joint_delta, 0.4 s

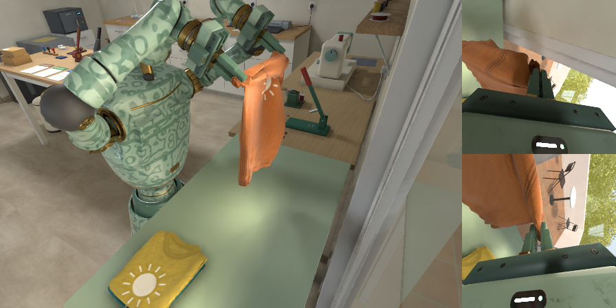R joints 147 31 -81 98 -139 114 -62, 558 -126 1283, 83 1 -56, 56 0 83, 8. L joints 134 25 -62 97 119 -136 24, 557 110 1282, 82 -1 -57, 57 0 82, 3. Torso joints 203. Base. Camera 836 -614 1492, -43 68 -59, 86 51 -4

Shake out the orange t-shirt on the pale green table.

R498471541501527567638499 L460523558502499490339498
